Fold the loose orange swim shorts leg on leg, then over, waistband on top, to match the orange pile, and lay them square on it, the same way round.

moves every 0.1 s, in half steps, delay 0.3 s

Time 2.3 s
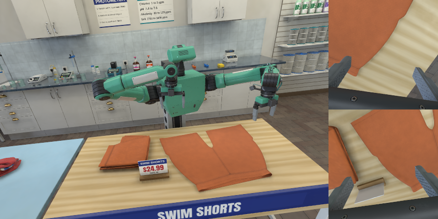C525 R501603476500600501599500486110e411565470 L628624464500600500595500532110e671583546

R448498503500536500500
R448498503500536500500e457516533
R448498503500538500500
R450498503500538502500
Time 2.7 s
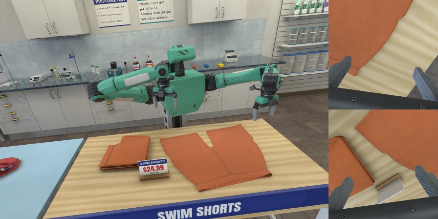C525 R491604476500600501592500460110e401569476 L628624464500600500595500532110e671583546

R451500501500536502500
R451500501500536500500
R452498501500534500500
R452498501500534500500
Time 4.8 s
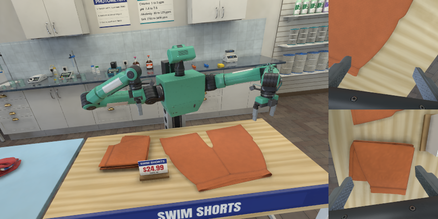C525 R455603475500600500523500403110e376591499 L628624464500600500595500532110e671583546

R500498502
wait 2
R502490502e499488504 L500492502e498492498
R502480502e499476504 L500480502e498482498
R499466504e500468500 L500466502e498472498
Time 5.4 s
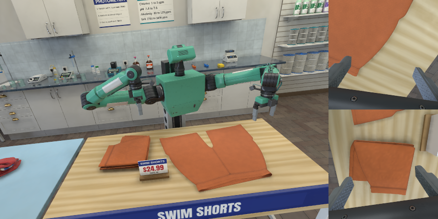C525 R455603476500600500524500403110e376591499 L628624464500600500595500532110e671583546

R499456504e501462496 L501456504e499464496
R500450502e503456497 L502450502e498458498
R502456502e502458498 L502456502e498462498
R502468502e500466498 L500468502e499468496
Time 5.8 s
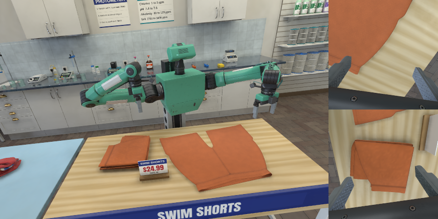C525 R455598476500600500524500403110e376587499 L627619464500600500595500532110e671580546

R502464502e500464498 L500464502e501466496
R500460502e500460500 L500460502e500460498
R500456502e500460500 L499458504e498460498
R500462502e500464498 L499462504e498466498
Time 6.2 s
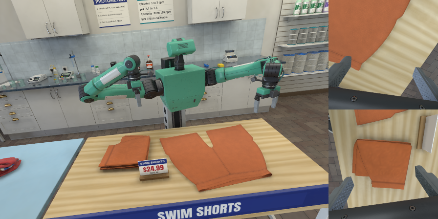C525 R455590476500600500524500403110e376579499 L628610464500600500595500532110e671572546

R502464502e500466498 L502464502e499468496
R502464502e500466498 L502464500e499466496
R502466502e500466500 L500466502e500466498
R499466504e500466500 L499466504e500466498
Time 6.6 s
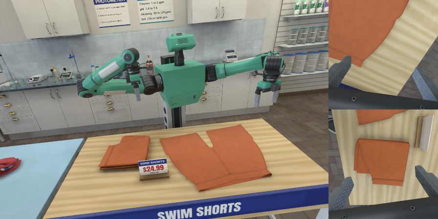C525 R455582476500600500524500403110e376570499 L627602464500600500595500532110e671563546

R499464504e500464500 L499464504e500466498
R500464502e500464498 L502462502e499464496
R502462502e500462498 L502462502e499464496
R502460502e500460498 L500460502e499462496
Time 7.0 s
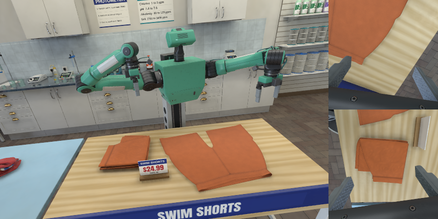C525 R455574476500600500524500403110e376563499 L627595464500600500595500532110e671556546

R501458504e500460498 L500460502e499462496
R499460504e500462500 L500460502e498462498
R500468502e500466500 L502468502e500466498
R500478502e498474502 L501478504e500472498
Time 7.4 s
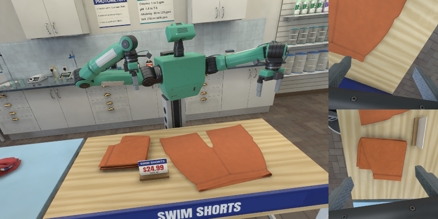C525 R455566476500600500524500403110e376555499 L627587464500600500595500532110e671548546

hold
hold
hold
hold
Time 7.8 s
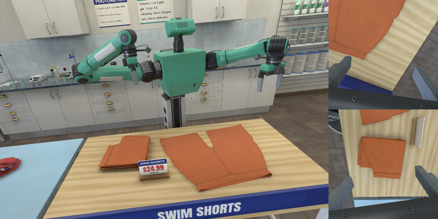C525 R455561476500600500524500403110e376548499 L628581464500600500595500532110e671541546

hold
B500500498
L500498502 B498503489
B494507474
B491512458
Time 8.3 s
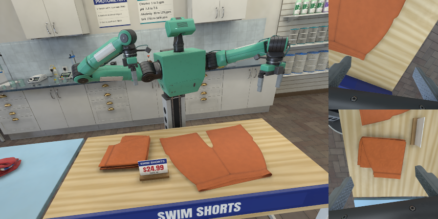C525 R455561476500600500524500403110e376548499 L628581464500600500595500532110e671540546

B488515445
B486518436
B485519430
B486520429
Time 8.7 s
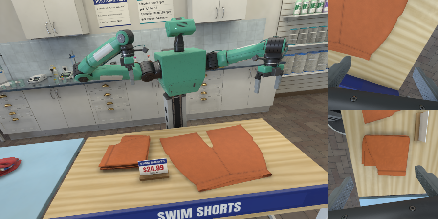C525 R450561483500600500517500401110e372548512 L621582459500600500597500525110e670540538

B486519432
B488517439
B490513449
B492509463
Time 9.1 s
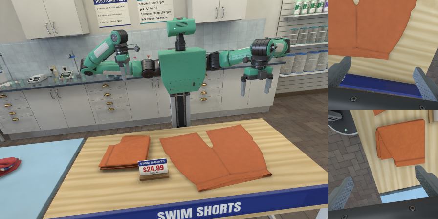C525 R437561507500600500497500400110e368548551 L601581450500600500600500505110e665540516

B495505479
hold
hold
hold
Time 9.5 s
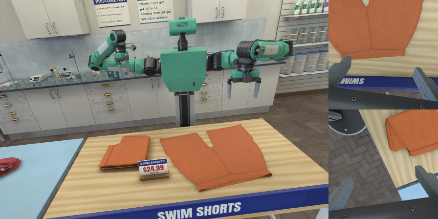C525 R432561526500600500482500402110e369548580 L584581444500600500600500490110e657540501

hold
hold
R509506496500494500500 L493504496
R516516483500486500496 L481512485498498500496
